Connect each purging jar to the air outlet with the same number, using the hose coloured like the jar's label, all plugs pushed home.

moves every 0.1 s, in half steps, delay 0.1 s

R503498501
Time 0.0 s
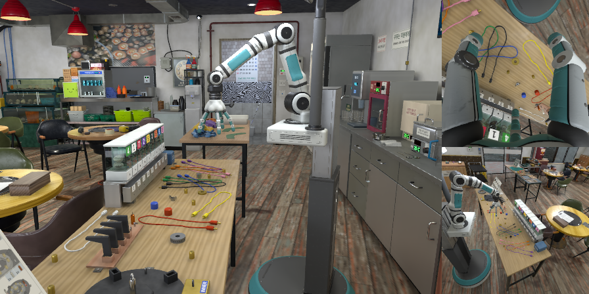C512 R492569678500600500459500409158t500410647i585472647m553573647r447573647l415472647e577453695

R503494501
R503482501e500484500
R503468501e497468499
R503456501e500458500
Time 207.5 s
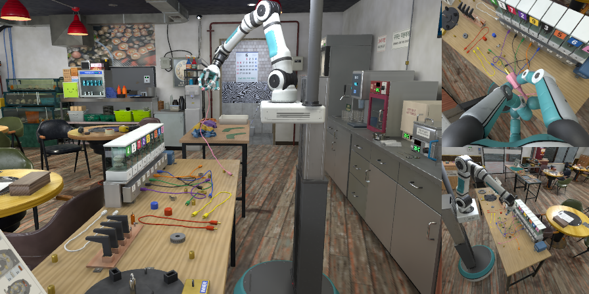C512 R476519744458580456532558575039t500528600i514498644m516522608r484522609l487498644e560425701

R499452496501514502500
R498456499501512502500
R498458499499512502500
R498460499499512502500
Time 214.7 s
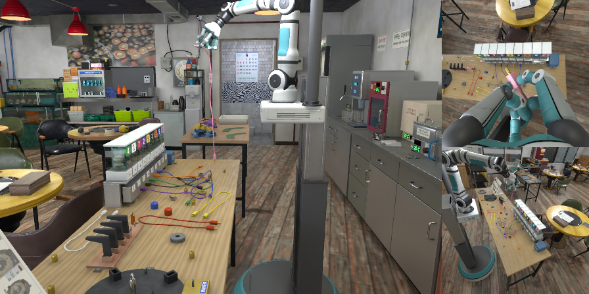C512 R470463742435575489562561549039t500528600i514499643m516522608r484522609l487498644e582421676

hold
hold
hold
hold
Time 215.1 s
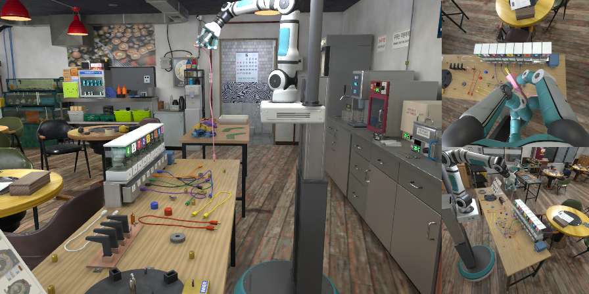C512 R470463742435575489562561549039t500528600i514499643m516522608r484522609l487498644e582421676

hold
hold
R509506533499502498500
R517514566498504499500
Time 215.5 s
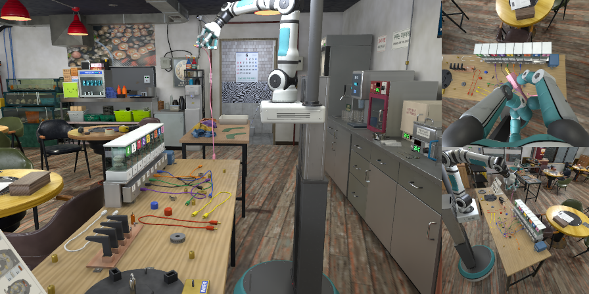C512 R471463743435575489562561549039t500528600i514499643m516522608r484522609l487498644e581421677

R522522590495506497500
R524526599494508495500
R525530603494508495500
R525532603496508495500
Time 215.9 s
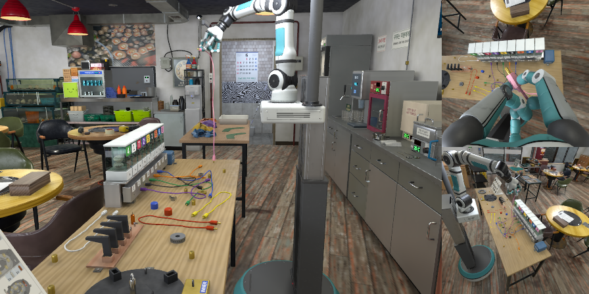C512 R475467760436576489566561544039t500528600i514499643m516522608r484522609l487498644e575421684

R523538602496510495500
R522542600494510495500
R523550593495508497500
R519558586497508497500
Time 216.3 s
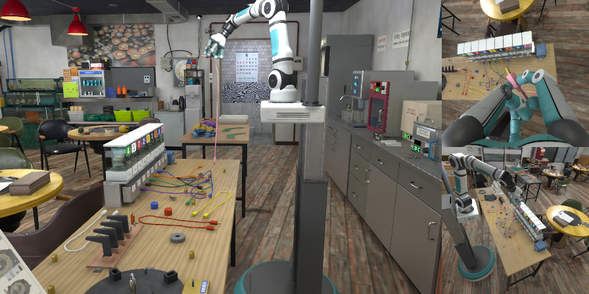C512 R480477785438578490571560537039t500528600i514499643m516522608r484522609l487498644e566424703

R513568567497508497500
R506576544497508497500
R496582509497508497500
R488584479494508495500
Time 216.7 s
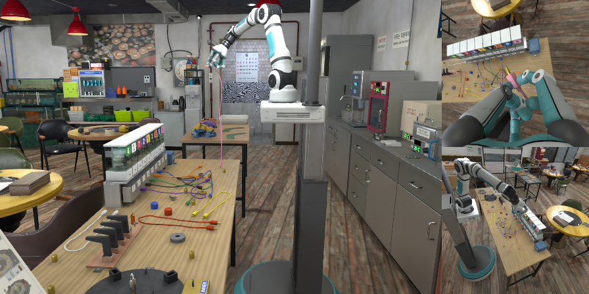C512 R482493799440579491574560530039t500528600i514499643m516522608r484522609l487498644e562428713

R481580447494508495500
R475574428497508497500
R474566416495510497500
R475560412494510495500
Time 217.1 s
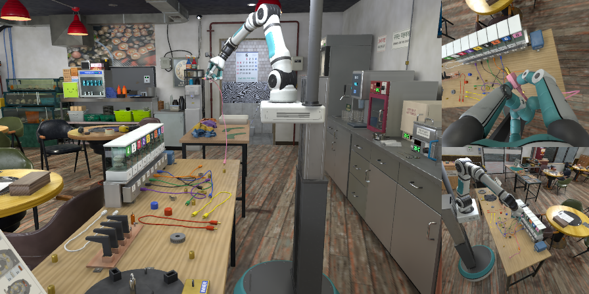C512 R477511787441581491577559524039t500528600i514499643m516522608r484522609l487498644e561426708

R472558410494508495500
R470558411493508498500
R471560413493508498500
R470562417493508498500
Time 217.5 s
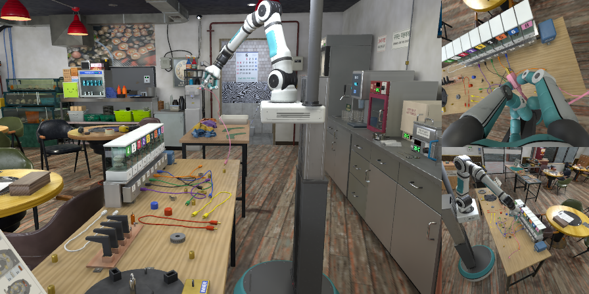C512 R471525767443582491580558515039t500528600i514499643m516522608r484522609l487498644e561425701

R467568422495508497500
R466574426493508498500
R466580433493506498500
R464584442493506498500
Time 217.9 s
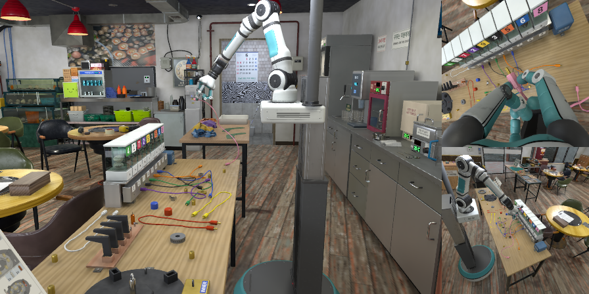C512 R464538752444582491582557508039t500528600i514499643m516522608r484522609l487498644e557425701

R463588452493508498500
R462592463493508498500
R462596476493508498500
R461598488493508498500
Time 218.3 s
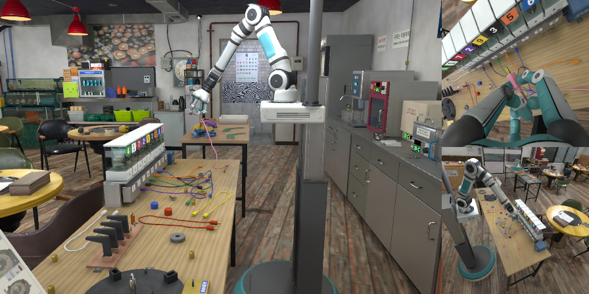C512 R455558741445583490584555501039t500528600i514499643m516522608r484522609l487498644e544431706

R464598504494506500500
R465598516494502500500
R467596530494502500500
R468594540494504500500
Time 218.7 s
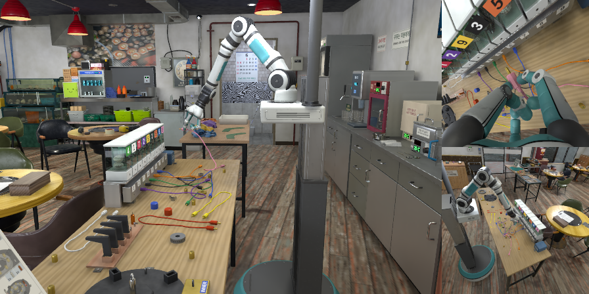C512 R446583742447584487585553494039t500528600i514499643m516522608r484522609l487498644e524448719

R470592546494506500500
R469590551496506499500
R467590551496506499500
R466588549494504500500
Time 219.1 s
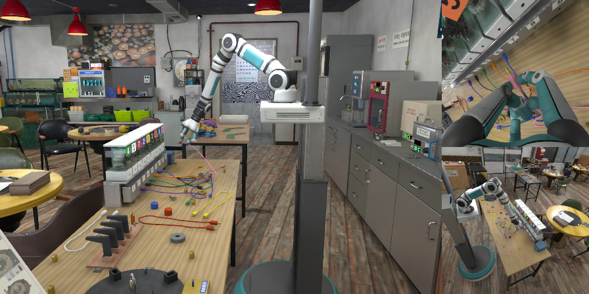C512 R438605752447584485585552489039t500528600i514499643m516522608r484522609l487498644e514468730

R464588550494504500500
R462588550494504500500
R459586545494506500500
R455580540496508499500
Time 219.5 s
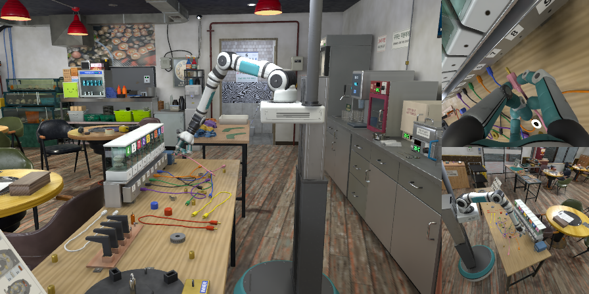C512 R431623761448583482585550484039t500528600i514499643m516522608r484522609l487498644e509487736

R454566530498514501500
R458550520500518500500
R474524512
R491504505502506501500
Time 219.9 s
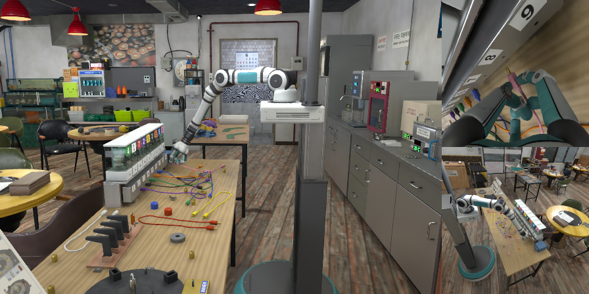C512 R421638768447583484584548475039t500528600i514499643m516522608r484522609l487498644e506508737

hold
hold
hold
hold
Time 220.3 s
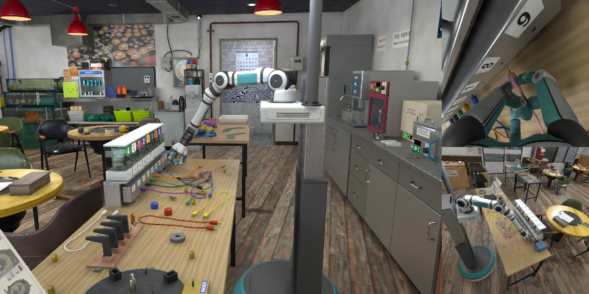C512 R420639769446583487583549473039t500528600i514499643m516522608r484522609l487498644e506509736

R501496498
R503494497
hold
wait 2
R494498500499492502500
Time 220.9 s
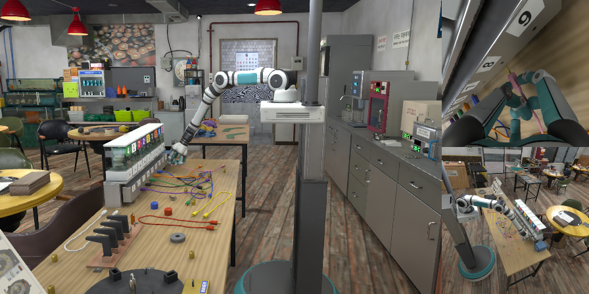C512 R420639768446583487583549473039t500528600i514499643m516522608r484522609l487498644e506509736

R488498501499484502500
R490500501
R492498500
R493498498
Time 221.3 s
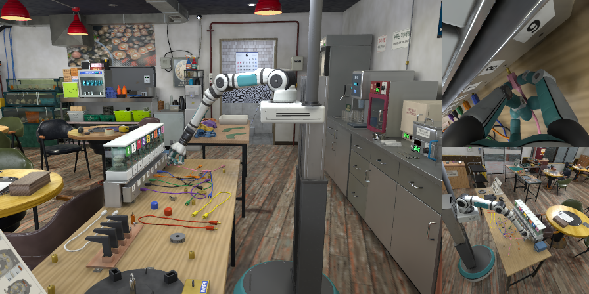C512 R418639769447583482584550479039t500528600i514499643m516522608r484522609l487498644e506513737

R494498500
R494498500
R494496500
R494496500
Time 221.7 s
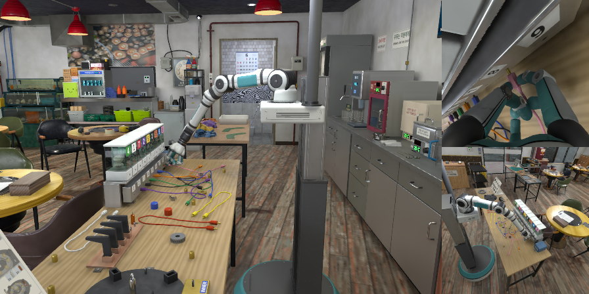C512 R416639769447583482584550479039t500528600i514499643m516522608r484522609l487498644e506514736

R494498500
R493498498501500502500
R493498498
hold
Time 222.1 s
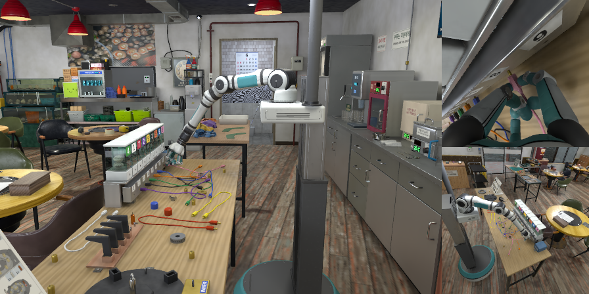C512 R415639769446583482584550479039t500528600i514501642m516522608r484522609l487500643e506515736

hold
R494496500
R490496501
R489496499
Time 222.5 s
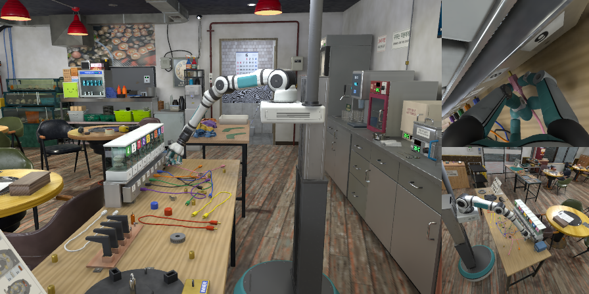C512 R414639769446582482584550479039t500528600i513503642m516522608r484522609l487502643e506516736

R489496499
R487496499
R489498499
hold
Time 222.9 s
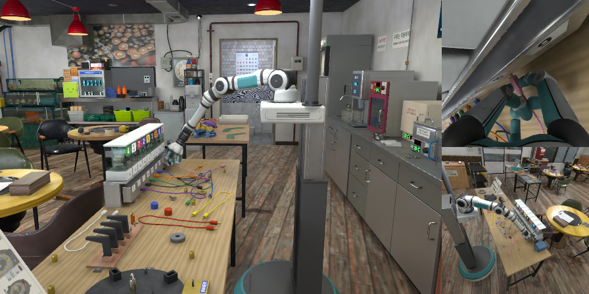C512 R413639769446583482584550479039t500528600i513504642m516522608r484522609l487502643e506517736

hold
hold
Ri508495500l492496500
Ri508494500l492495500
R494496500i507493500l492494500
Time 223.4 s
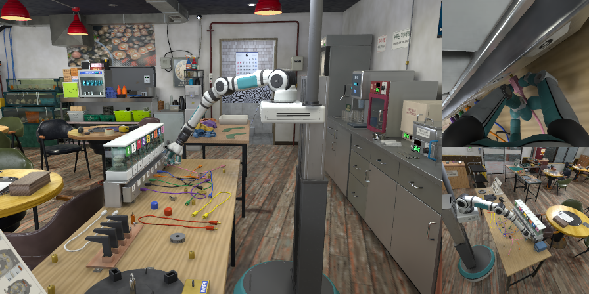C512 R412639769446582482584550479039t500528600i515502641m516522608r484522609l485502642e506517735

Ri509494501l491494501
Ri503496503l497496503
Ri499498503l501497503
Ri495499502l504499502
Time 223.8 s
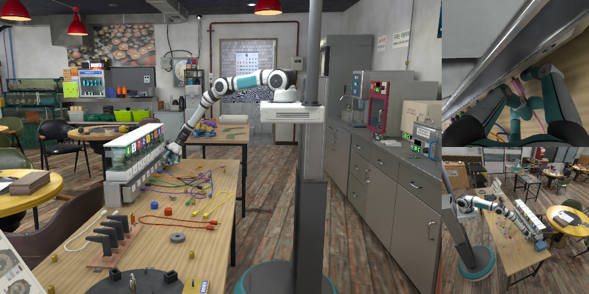C512 R412639769446582482584550479039t500528600i523495643m516522608r484522609l476495644e505518735

Ri496499502l503499502
Ri498499502l502500501
hold
hold
R513464494500494500500
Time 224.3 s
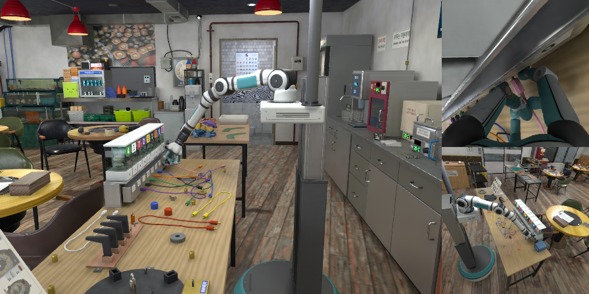C512 R412639769446582482584550479039t500528600i520494646m516522608r484522609l480494646e506518735

R526428488500490500500
R535408477500492500500
R540408459502494499500
R541416440504490499500
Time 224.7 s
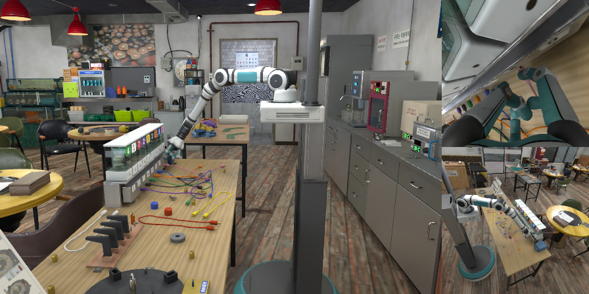C512 R417624766447582480585551483039t500528600i519494646m516522608r484522609l480494646e507495735

R541430424504484499500
R538450408504480499500
R536464400504478499500
R535476396504476501500
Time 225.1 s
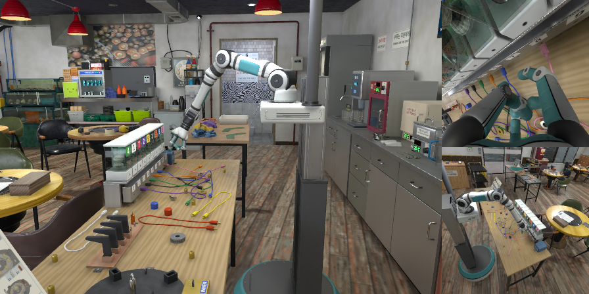C512 R425612751449583478586551493039t500528600i519494646m516522608r484522609l480494646e508479730

R535480396502476501500
R535484396502476499500
R535488396504476501500
R534492394504476501500
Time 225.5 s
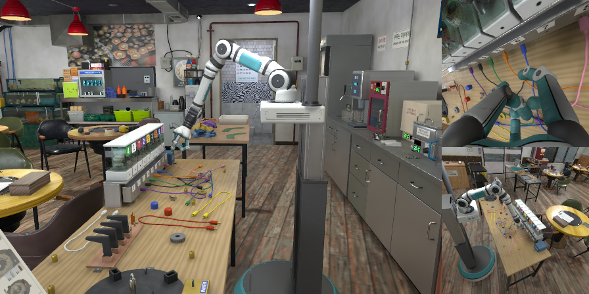C512 R433607725454584471585551512039t500528600i519494646m516522608r484522609l480494646e508466718

R534492394502478501500
R535494396502478501500
R535494396504476501500
R535496396504476501500
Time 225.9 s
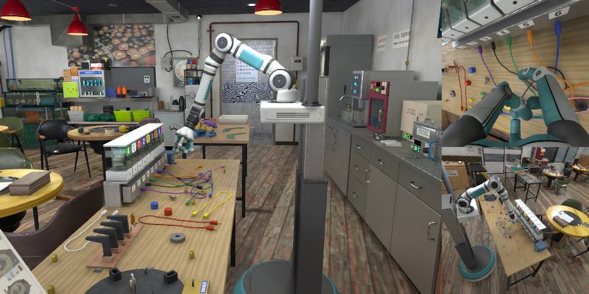C512 R440606702459585466581551528039t500528600i519494646m516522608r484522609l480494646e507460707

R535498396503478503500
R535498396503478503500
R535498396503476503500
R535500396503476503500
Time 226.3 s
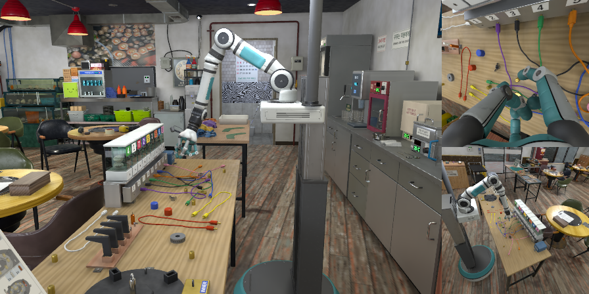C512 R447606682462585463575551542039t500528600i519494646m516522608r484522609l480494646e506457697

R533500397501478504500
R535500398501478502500
R535502398502478501500
R535504398503476503500
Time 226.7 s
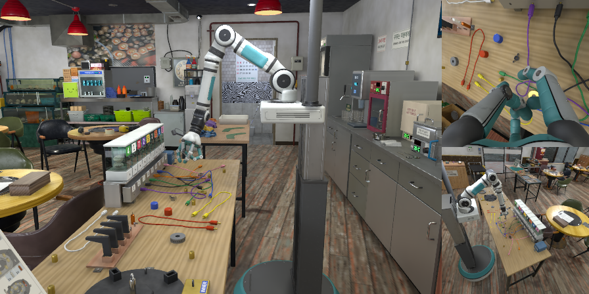C512 R454606659467585459565552555039t500528600i519494646m516522608r484522609l480494646e506456684

R535506398501476504500
R535508398501478504500
R533510399501478504500
R534514401501478504500
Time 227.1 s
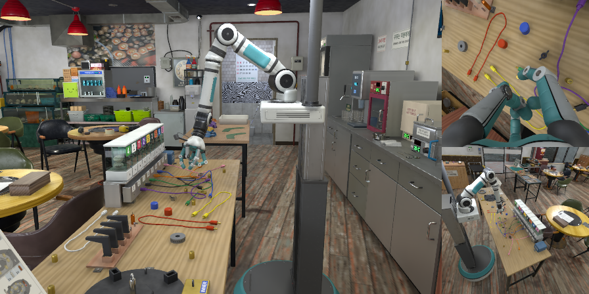C512 R462608632473586456552552568039t500528600i519494646m516522608r484522609l480494646e507457665

R533524403501478504500
R529544413502476506500
R526564424502478506500
R519580444501484502500
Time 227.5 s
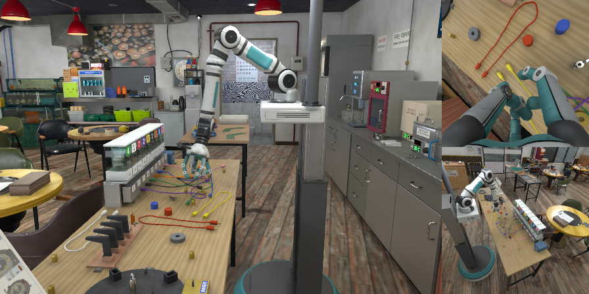C512 R469616612479586453537552577039t500528600i519494646m516522608r484522609l480494646e506466650

R515588465501492502500
R510582483
R504568493498500501500
R502538499498500501500
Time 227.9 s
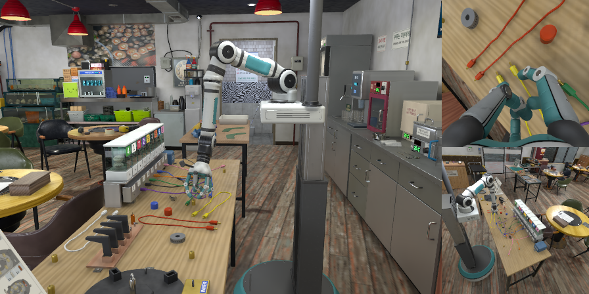C512 R471635604480586452533551579039t500528600i519494646m516522608r484522609l480494646e501483643

hold
hold
hold
hold
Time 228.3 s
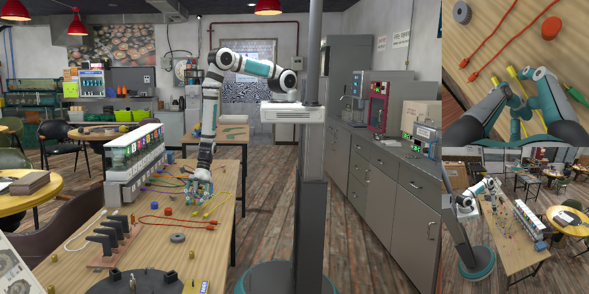C512 R471638604480585452532552579039t500528600i519494646m516522608r484522609l480494646e501484643

hold
R501498504
hold
hold
hold
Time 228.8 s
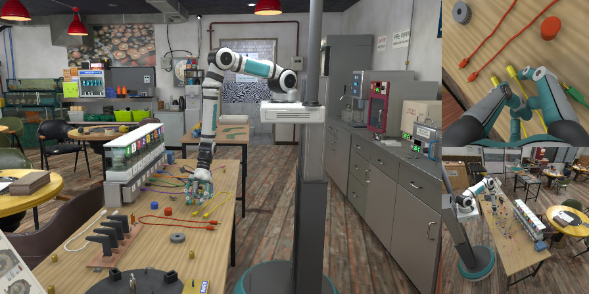C512 R471638604480585452532552579039t500528600i519494646m516522608r484522609l480494646e500484643

R503518480t500500499
R502536464t500499499
R502538472502500499500
R502528493t500500499
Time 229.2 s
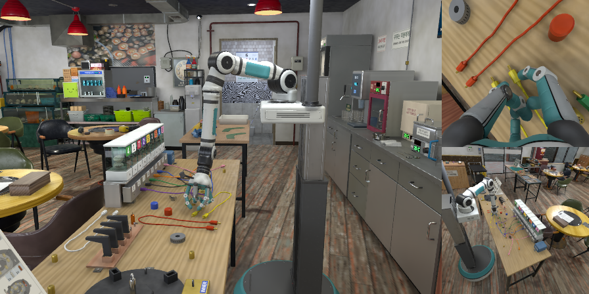C512 R471645599481586453533551579038t500527599i519494646m516522608r484522609l480494646e501491639

R502518501
R503512503
R502506501t500500501
hold
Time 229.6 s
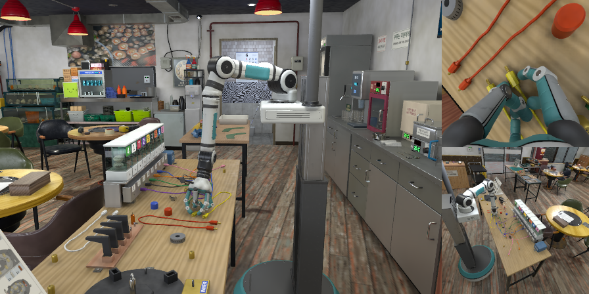C512 R471648599481586453533551579039t500528599i519494646m516522608r484522609l480494646e500494639

hold
hold
Rt500500498i497501500l503500500
Rt500500499i494502497l506502497
Rt500500499i494502497l506502497
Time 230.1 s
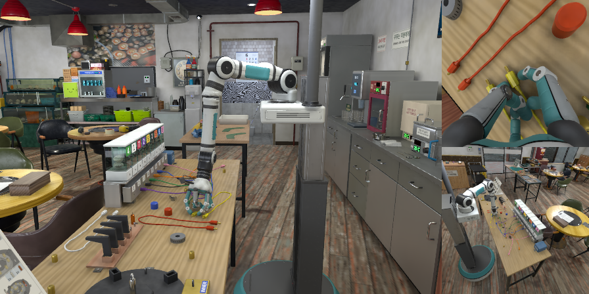C512 R471648599481586453533551579039t500528599i519494646m516522608r484522609l481494646e500494639

Rt500500499i494502497l506502497
Ri494502497l506502497
Rt500500501i494501497l506501497
hold
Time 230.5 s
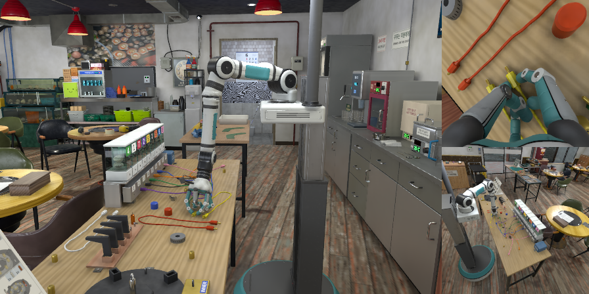C512 R471648599481586453533551579039t500528598i514496644m516522608r484522609l486496644e500494639

Rt500500502
hold
hold
R502502501
